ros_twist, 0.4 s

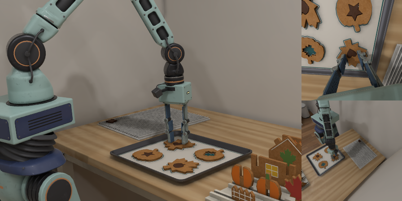R 393 -266 875, 0 0 -100, -11 99 0, 40. Base. Camera -763 -1098 1335, 76 61 -23, 62 -79 -7

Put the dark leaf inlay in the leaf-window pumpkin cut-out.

twist: {linear: {x: 0.016, y: 0.059, z: 0.040}, angular: {x: 0.00, y: 0.00, z: -0.12}}
gripper: {position: 0.059}
cmd_vel: {linear: {x: 0.000, y: 0.000}, angular: {z: 0.000}}
